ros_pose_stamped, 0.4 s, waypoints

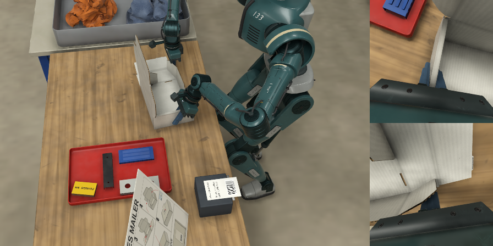R 416 -104 824, 0 0 -100, 10 -100 0, 0. L 460 206 826, 49 5 -87, 11 -99 0, 9. Base. Camera 625 1286 2112, -12 -63 -77, -98 18 0
right_pose: {position: {x: 0.4162, y: -0.1043, z: 0.8242}, orientation: {x: -0.999, y: -0.048, z: 0.001, w: 0.001}}
right_gripper: {position: 0.0000}
left_pose: {position: {x: 0.4595, y: 0.2056, z: 0.8257}, orientation: {x: -0.965, y: -0.055, z: -0.255, w: 0.014}}
left_gripper: {position: 0.0091}
base: {forward: 0.0000, left: 0.0000, turn_left: 0.000}

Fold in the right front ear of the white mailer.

right_pose: {position: {x: 0.4668, y: -0.0415, z: 0.8241}, orientation: {x: -0.999, y: -0.048, z: 0.010, w: 0.001}}
right_gripper: {position: 0.0004}
left_pose: {position: {x: 0.4596, y: 0.2070, z: 0.8147}, orientation: {x: -0.964, y: -0.058, z: -0.258, w: 0.016}}
left_gripper: {position: 0.0000}
base: {forward: 0.0001, left: -0.0002, turn_left: 0.000}
